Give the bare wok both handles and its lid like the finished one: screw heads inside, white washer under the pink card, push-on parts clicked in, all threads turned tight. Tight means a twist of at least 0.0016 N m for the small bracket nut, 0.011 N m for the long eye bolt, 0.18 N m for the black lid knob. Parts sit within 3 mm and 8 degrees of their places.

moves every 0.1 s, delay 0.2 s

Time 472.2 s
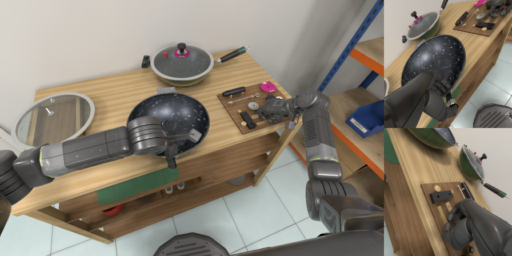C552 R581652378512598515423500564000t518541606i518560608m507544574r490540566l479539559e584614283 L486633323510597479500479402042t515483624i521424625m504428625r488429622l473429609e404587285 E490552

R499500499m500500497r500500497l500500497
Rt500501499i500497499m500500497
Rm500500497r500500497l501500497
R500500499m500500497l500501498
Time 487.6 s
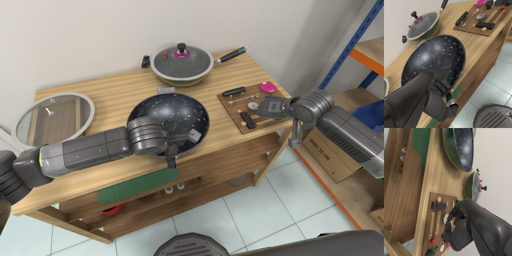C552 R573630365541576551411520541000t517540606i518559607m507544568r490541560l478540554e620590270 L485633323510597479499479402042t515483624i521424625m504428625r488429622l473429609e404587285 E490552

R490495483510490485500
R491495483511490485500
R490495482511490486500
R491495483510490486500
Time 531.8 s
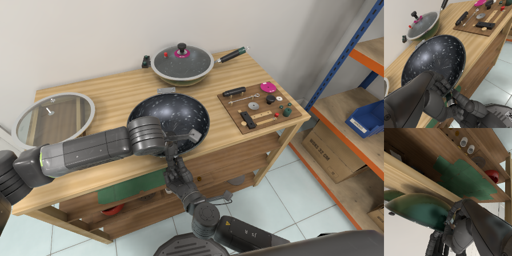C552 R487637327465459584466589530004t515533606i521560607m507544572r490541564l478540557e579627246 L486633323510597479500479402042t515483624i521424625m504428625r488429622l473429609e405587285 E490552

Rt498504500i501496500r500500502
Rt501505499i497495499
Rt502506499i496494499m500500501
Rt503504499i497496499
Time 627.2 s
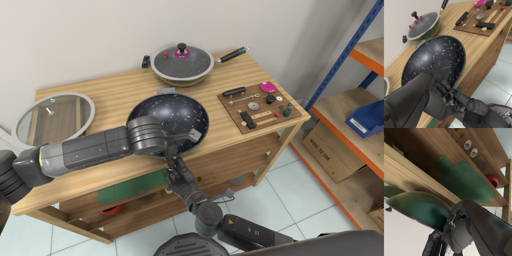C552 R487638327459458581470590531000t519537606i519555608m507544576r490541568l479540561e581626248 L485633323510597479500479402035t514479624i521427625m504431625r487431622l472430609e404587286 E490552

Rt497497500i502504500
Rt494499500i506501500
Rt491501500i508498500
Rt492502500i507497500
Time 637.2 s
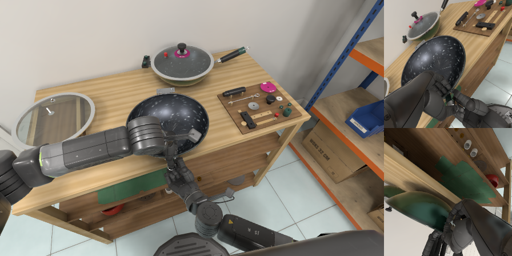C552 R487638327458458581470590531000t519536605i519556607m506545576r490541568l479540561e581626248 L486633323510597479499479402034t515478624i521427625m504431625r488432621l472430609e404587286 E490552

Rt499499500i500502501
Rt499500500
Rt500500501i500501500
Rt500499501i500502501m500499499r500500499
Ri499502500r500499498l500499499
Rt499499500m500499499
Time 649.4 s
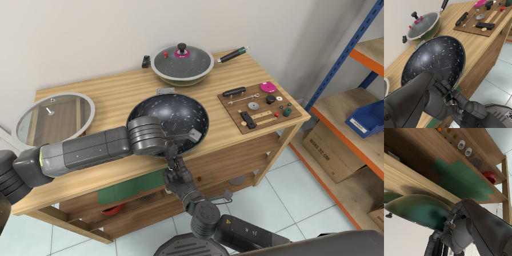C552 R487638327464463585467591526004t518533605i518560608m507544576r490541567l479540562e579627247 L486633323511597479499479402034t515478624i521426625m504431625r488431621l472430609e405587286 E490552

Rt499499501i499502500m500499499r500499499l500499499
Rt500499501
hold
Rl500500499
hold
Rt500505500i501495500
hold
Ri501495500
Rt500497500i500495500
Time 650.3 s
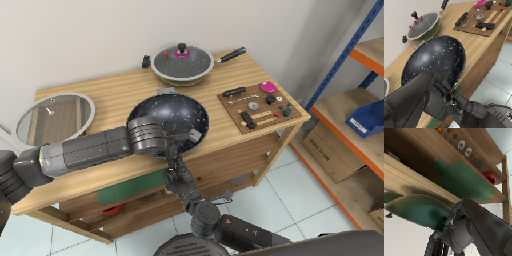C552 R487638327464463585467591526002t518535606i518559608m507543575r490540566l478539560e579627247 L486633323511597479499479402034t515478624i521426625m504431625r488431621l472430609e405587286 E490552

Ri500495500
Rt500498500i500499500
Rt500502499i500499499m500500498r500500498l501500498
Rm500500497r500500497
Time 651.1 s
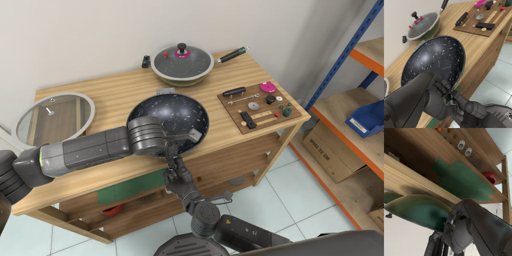C552 R487638327464463585467591526000t518535606i519555608m507543572r490540563l479539557e579627247 L486633323511597479499479402034t515478624i521426625m504431625r488431621l472430609e405587286 E490552

Rm500500498l500501499
Lm501502500
hold
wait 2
Lm500503499
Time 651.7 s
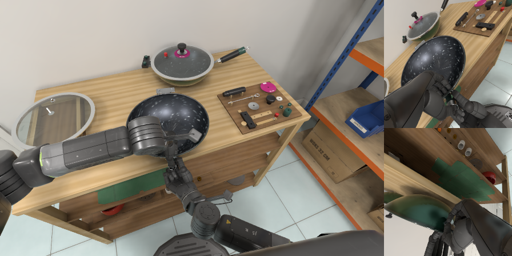C552 R487638327464463585467591526000t518536606i519555608m507544568r490541561l478540555e579627247 L486633323511597479499479402034t515478624i521426625m504431625r488431621l472430609e405587286 E490552

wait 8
Ri500500499m500500501r500500501l500500501
Rt500498500i500504500m500500502r500500502l500500502
Ri501505500m500500503r500500503l500500502
Rt497498500i504503501m500500503r500500503l500500502
Rt493500500i506500500m500500503l501500502
Rt492501500i507497500r500500502
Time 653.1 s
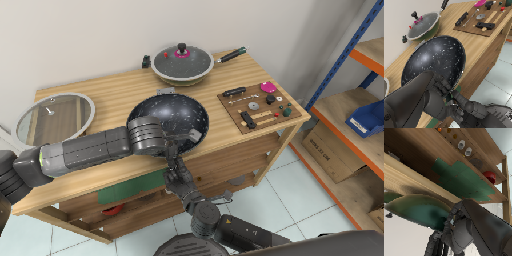C552 R487638327464462585467591526002t518534606i519559608m507543571r490541563l478540557e579627247 L486633323511597479499479402034t515478624i521426625m504431625r488432621l472430609e405587286 E490552

Rt494502500i505496500m500501502l500500501
Rt497503500i501496500l500500501
Rt501505499i498495499r500500501
Rt502506499i496495499m500500501l500500501
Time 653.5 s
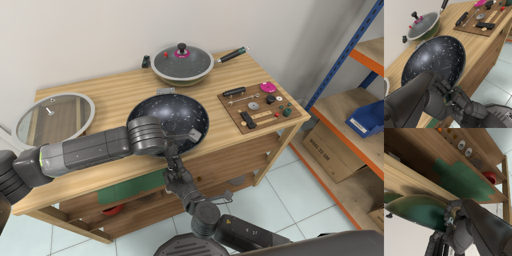C552 R487638327464463586467591526000t511535606i527556608m507544574r490541566l478540559e579627247 L486633323510597479500479402034t515478624i521427625m504431625r488431621l472430609e404587286 E490552

Rt503504499r500500501
hold
Rt502502499i498499499m500500501r500500501
Rt503502499
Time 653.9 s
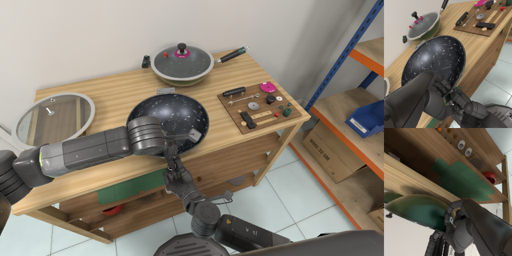C552 R487638327464463585467591526000t512538606i524552608m507544575r490541567l478540560e579627247 L486633323510597479500479402034t515478624i521426625m504431625r488431622l472430609e404587286 E490552

Rt504502499i497499499l501500501
Rt504502499
Rt504502499i497498498
Rt504503499
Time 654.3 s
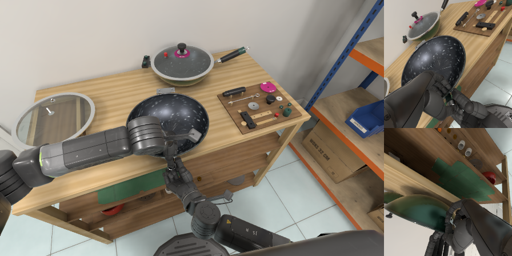C552 R487638327464463585467591526000t515537606i521554609m507544575r490541567l479540561e579627247 L485633323510597479500479402034t515478624i521426625m504431625r488431622l472430609e404587286 E490552

hold
Rt501499500i499500500
Rt501498499i499503499
Rt501497499i500505499
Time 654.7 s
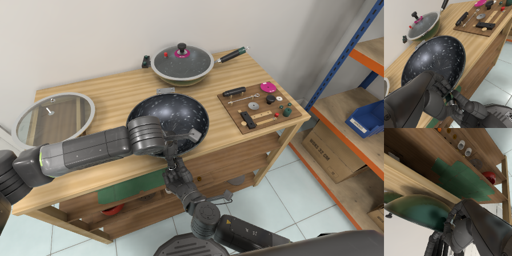C552 R487638327464463585467591526000t518536606i519555608m507544575r490541567l479540561e579627247 L486633323510597479500479402034t515478624i521426625m504431625r488431622l472430609e404587286 E490552

Rt498497500i501504500
Rt494499500i505501500
Rt491501500i508498500
Rt492502500i507497500
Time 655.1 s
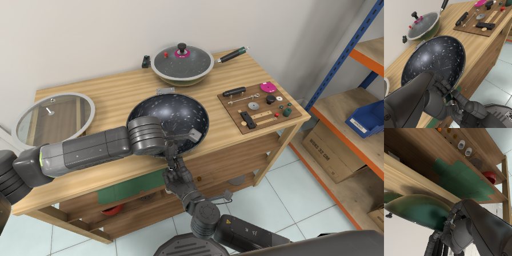C552 R487638327464463585467591526004t518533606i519559608m507544576r490541567l479540561e579627247 L486633323511597479499479402034t515478624i521426625m504431625r488431622l472430609e405587286 E490552

Rt496503500i503496500
Rt500504500i499495500
Rt502506499i497494499 Lt501493499
Rt503505500i497495499
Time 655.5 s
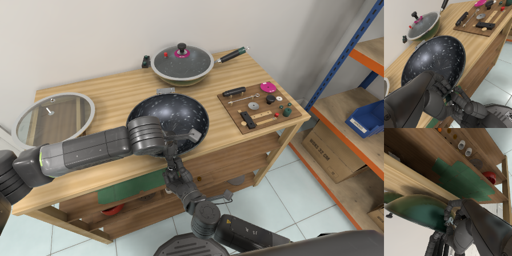C552 R487638327464463585467591526000t510535606i527556608m507544576r490541567l479540561e579627247 L486633323510597479500479402034t515478624i521426625m504431625r488431622l472430609e404587286 E490552

Ri497497499
Rt502503499
Rt503502499i497498498
Rt503502498
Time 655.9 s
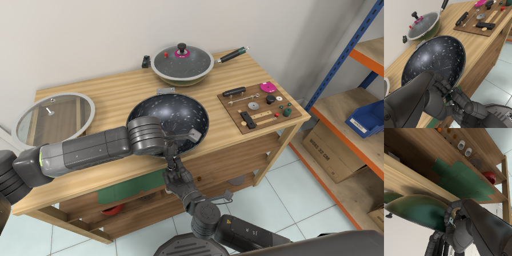C552 R487638327464463585467591526000t512538607i524553609m507544576r490541567l479540561e579627247 L485633323510597479500479402034t515478624i521426625m504431625r488431622l472430609e404587286 E490552

Rt504502498i497498498
Rt504502499i497498498
Rt504503499
Rt503503499
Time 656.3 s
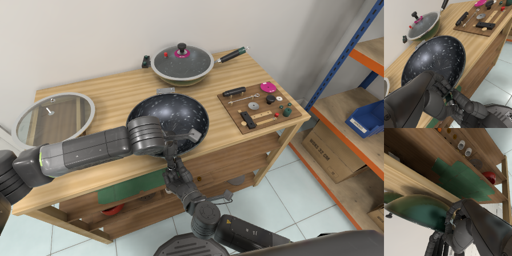C552 R487638327464463585467591526000t516536606i520555609m507544576r490541567l479540561e579627247 L485633323510597479500479402034t515478624i521426625m504431625r488431622l472430609e404587286 E490552

hold
Rt501500499i500499498 Lr500502499
Rt501498499i499503499
Rt501497500i499505500
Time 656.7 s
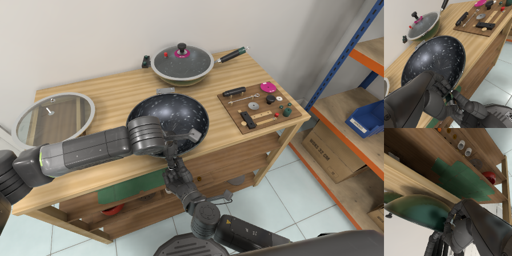C552 R487638327464463585467591526000t518536606i519555609m507544576r490541567l479540561e579627247 L486633323510597479499479402034t515478624i521426625m504431625r488431621l472430609e404587286 E490552

Lr500501500
hold
Rt499499500
Ri501500500
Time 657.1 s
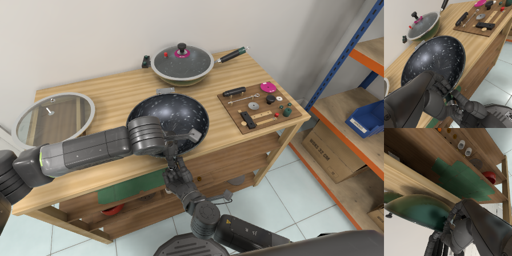C552 R487638327464463585467591526003t519534606i518559608m507544576r490541567l479540561e579627247 L486633323511597479499479402034t515478624i521426625m504431625r487432621l472430609e405587286 E490552

Rt500500501i500501500
Rt500500501m500500499r500500499
Rt499499501i499502500m499499499r500499499l500499499
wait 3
Rt500504500i500496500
Rt500505500i501495500
Ri501495500 Lm499503499
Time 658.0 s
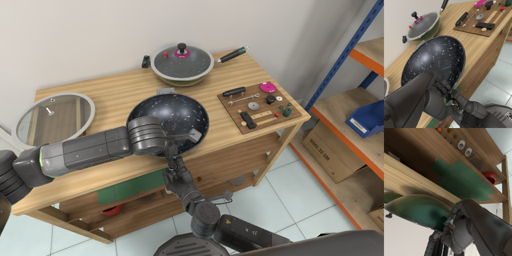C552 R487638327464463585467591526005t517532607i518561608m506543575r490540566l478539560e579627247 L486633323511597479499479402034t515478624i521426625m504431625r487432621l472430609e405587286 E490552

Rt500499500i501495500
Rt500497499i500495500
Rt500498499i500497500 Lm500502500
Rt500501498i500499498m500500499r500500498l501500498 Lt500493499
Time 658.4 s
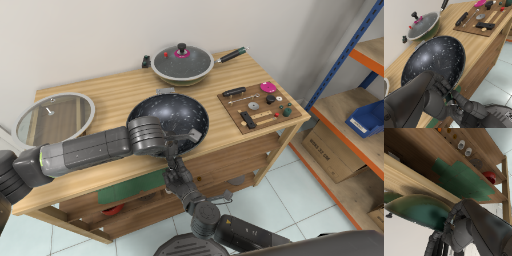C552 R487638327464463585467591526000t517535607i519555608m506543574r490540566l478539560e579627247 L486633323511597479499479402034t515478624i521426625m503431625r487432621l472430609e404587286 E490552

Rt500502499i500499498m500500497r500500497
Rt500503500i500498499r500500497l500500497
Rm500500497r500500497
Rm500500497r500501498l500500498
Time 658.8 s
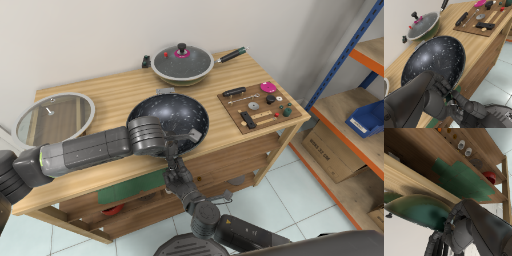C552 R487638327464463585467591526000t517535605i519555607m506543572r490540564l479539558e579627247 L486633323511597479499479402034t515478624i521426625m503431625r487432621l472430609e405587286 E490552

Rr500501498l500501498 Lr501501500
Rt500501499m500501498 Lt499494499
Rr500501499
Lr500501500
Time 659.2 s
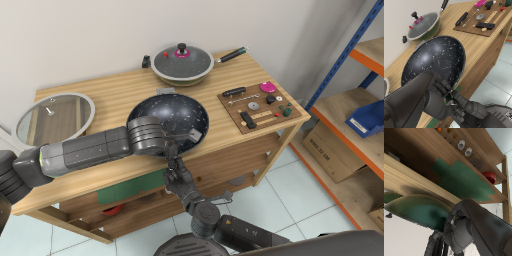C552 R487638327464463585467591526000t517536606i519555608m506543569r490541561l478540556e579627247 L486633323511597479499479402034t515478624i521426625m503431625r488432621l472430609e405587286 E490552

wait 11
Rt500502499m500500501r500500501l500500501
Rt500499500i500503500m500500502r500500502
Rt500498500i501505500m500500503r500500503l500500502
Rt498498500i503504500m500500503l500500502 Lm501503499
Rt494499500i505501500m500500503r500500502l500500502
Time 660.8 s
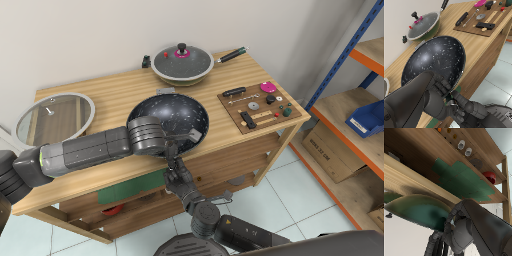C552 R487638327464462585467591526000t517536605i519555608m506544569r490541562l478540556e579627247 L486633323511597479499479402034t515478624i521426625m503431625r488432621l472430609e405587286 E490552

Rt492501500i507498500r500500502l501500502
Rt493501500i506497500 Lt499493499
Rt496502500i502496500m500501501r500500502
Rt500504500i498495500l500500501
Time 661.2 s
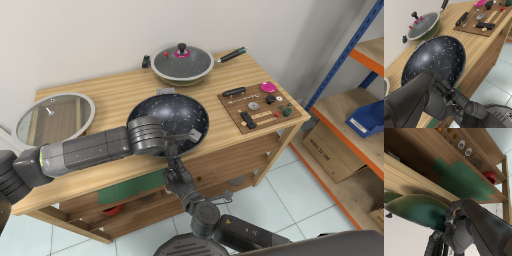C552 R487638327464463585467591526002t512534605i524558608m506544573r490541565l478540558e579627247 L486633323510597479500479402034t515478624i521426625m504431625r488432621l472430609e405587286 E490552

Rt502506499i496494499m500500501 Lt500493499m500502500
Rt503505499m500500501
Rm500500501l500500501
Rt503503499i498497498r500500501 Lt501493499
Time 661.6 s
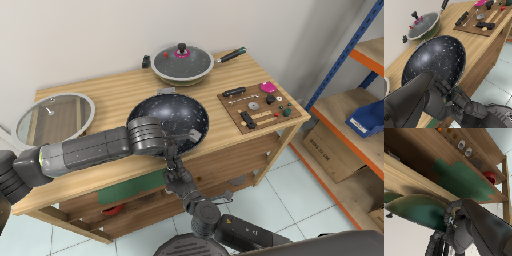C552 R487638327464463585467591526000t511537606i525553608m506545574r490541566l478540560e579627247 L485633323510597479500479402034t514478624i521427625m504431625r488431621l472430609e404587286 E490552

Ri497498498m500500501
Rt504502499 Li500503499
Rt504502499i496498498
Rt505502499
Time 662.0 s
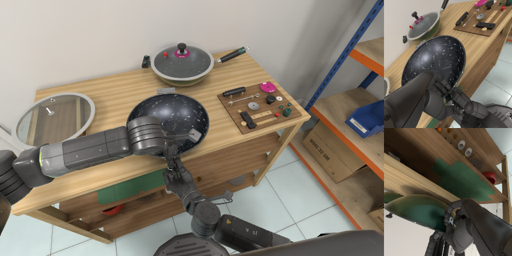C552 R487638327464463585467591526000t512538606i524553609m506545575r490541567l478540561e579627247 L485633323510597479500479402034t514478624i521427625m504431625r488431621l472430609e404587286 E490552

Rt504502498i497498498 Lt502493499
Lr500501500
Rt501499500i499500500 Li500502500
Rt501498500i500503500
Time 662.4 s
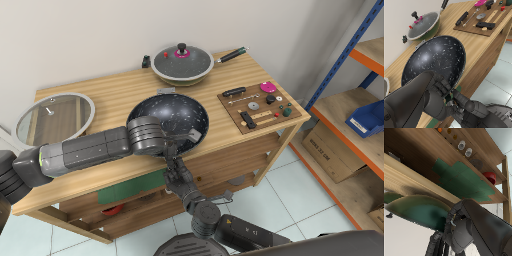C552 R487638327464463586467591526000t517536606i520554609m506545575r490541567l478540561e579627247 L485633323510597479500479402034t514478624i521427624m504431625r488431621l472430609e404587285 E490552

Rt500497500i499505500 Lt503492499
Rt499498500i501504500 Lt503493499
Rt495499500i504502500 Lm500503499
Rt492501500i507499500
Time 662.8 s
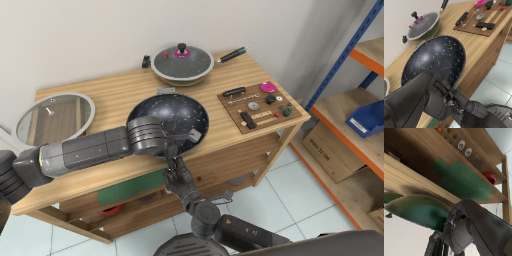C552 R487638327464463585467591526001t518535606i519557608m506545575r490541567l478540561e579627247 L486633323510597479499479402034t514478624i521427625m504431625r488431621l472430609e404587286 E490552

Rt491502500i507497500 Lt501493499
Rt495502500i504496500
Rt498503499i500496499
Rt501505499i497495499
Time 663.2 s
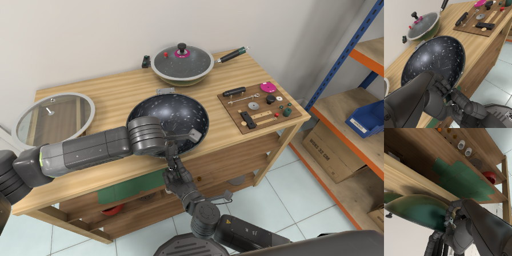C552 R487638327464463586467591526002t511535606i525557608m506545575r490541567l478540561e579627247 L486633323510597479499479402034t515478624i521427625m504431625r488431621l472430609e405587286 E490552

Rt503506499i497495499
Rt503504499i498497499
Ri498498499
Rt503503499
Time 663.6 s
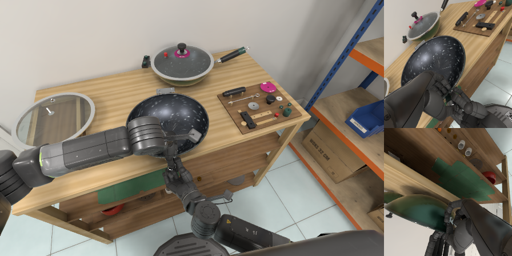C552 R487638327464463585467591526000t511537606i524552608m506545575r490541567l478540561e579627247 L486633323510597479499479402034t515478624i521427625m504431625r488431622l472430609e404587286 E490552

Rt503502499i497498499 Lt502493499
Rt504502498
Rt504502498i497498498
Rt504503498i497498498
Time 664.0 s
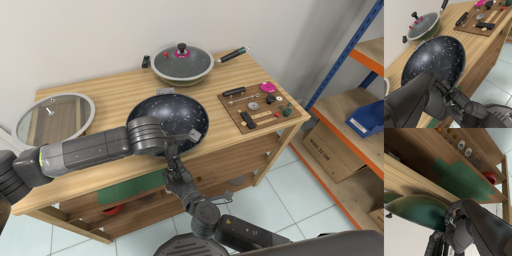C552 R487638327464463585467591526000t513537606i523553609m506545575r490541567l478540561e579627247 L486633323510597479499479402034t515478624i521427625m504431625r488431622l472430609e404587286 E490552

Rt504503498
hold
Rt502502499i501498499
Rt501500499i500502499
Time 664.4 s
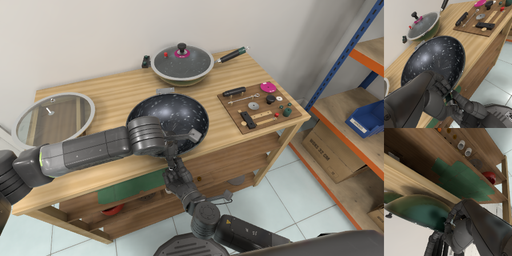C552 R487638327464463585467591526000t517536606i519555609m506545575r490541567l478540561e579627247 L486633323510597479499479402034t515478624i521427625m504431625r488431622l472430609e404587286 E490552

Rt501498500i499505500
Rt501497500
Rt500497500i500503500
hold
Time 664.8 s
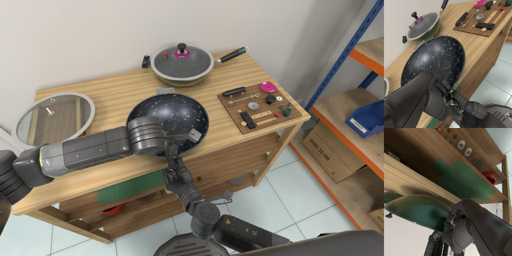C552 R487638327464463585467591526000t518536605i519557608m506545575r490541567l478540561e579627247 L486633323511597479499479402034t515478624i521427625m504431625r488431622l472430609e404587286 E490552

Rt499500500 Lt501493499
Rt500501500 Lr500501500
Rt500500501i500501500
Rt499499501i499502500m500499499r500499499l501499499
Rt499499501
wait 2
Rt500501500i500499500 Lt500493499
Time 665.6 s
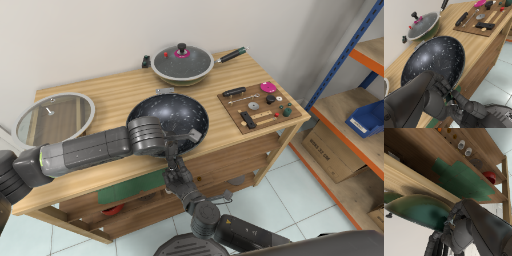C552 R487638327464463585467591526005t517533606i518561608m506544574r490540566l479539560e579627247 L486633323511597479499479402034t515478624i521427625m504431625r488432622l472430609e405587286 E490552

Rt500505500i500495500
hold
Ri501495500
Rt500497500i500495500
Ri500495500 Lr500502500
Rt500499499i500499499
